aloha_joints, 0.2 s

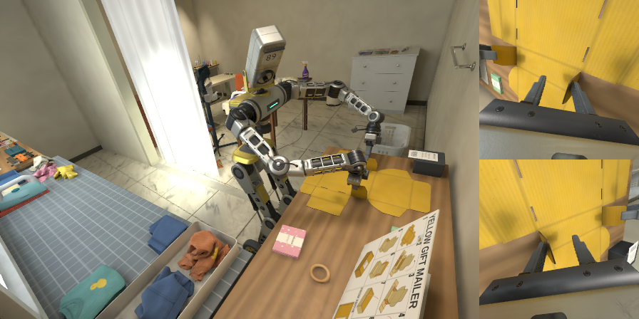R joints 57 16 -52 62 75 -81 30, 545 -42 81, -2 50 -86, -4 86 50, 50. L joints 83 40 -104 71 121 -57 20, 535 174 82, 3 -50 -87, -4 87 -50, 50. Torso joints 417. Base. Camera 710 -952 773, -59 62 -52, 78 61 -15
[1.452, 0.706, -1.820, 1.240, 2.107, -0.988, 0.350, 0.46, 0.996, 0.282, -0.909, 1.087, 1.317, -1.413, 0.517, 0.46, 0.417, 0.000, 0.000, 0.000]

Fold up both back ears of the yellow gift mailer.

[1.437, 0.645, -1.818, 1.239, 2.080, -0.952, 0.411, 0.45, 1.000, 0.209, -0.927, 1.037, 1.287, -1.381, 0.538, 0.45, 0.417, 0.000, 0.000, 0.000]
